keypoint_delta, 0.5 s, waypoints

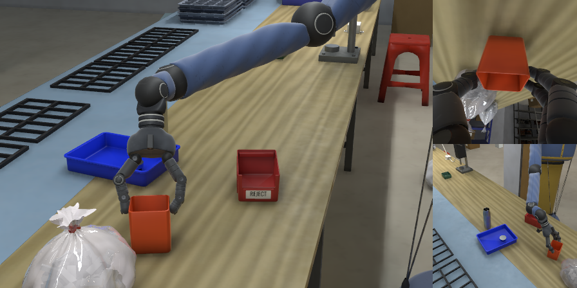R -153 669 1253, 1 84 -55, 100 2 5, 86, tips 0 -58 177, 15 50 178, -15 50 178. Camera 770, 0 38 92, 100 1 0

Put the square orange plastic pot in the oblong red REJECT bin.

R502499500515500502484500500t500513499i500489499m500488499
